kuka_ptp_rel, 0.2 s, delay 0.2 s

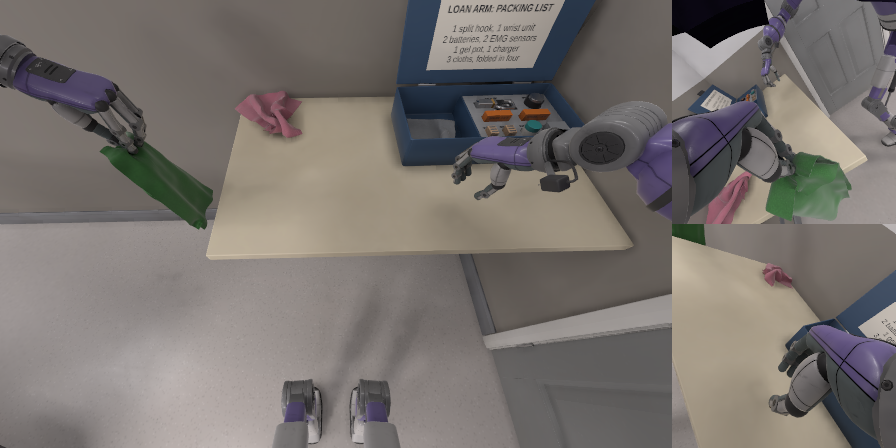R joints 79 75 -68 110 76 -42 0, 485 -277 873, 0 0 -100, 82 57 0, 36, tips 15 22 124, 21 72 125, 4 72 125, -12 73 121. L joints 96 63 -64 66 125 -92 -88, 496 353 976, 0 -17 -99, 0 99 -17, 0, tips 14 -35 125, 23 -46 124, 4 -47 126, -12 -48 122. Torso joints 423. Base. Head 0 60. Camera 156 0 1287, 50 0 -87, 0 -100 0

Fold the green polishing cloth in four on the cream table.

R: GRIP(36.1)
L: PTP_REL {A1 -2.17, A2 -0.37, A3 -0.22, A4 0.24, A5 -1.23, A6 2.04, A7 -1.25}
L: GRIP(0.5)
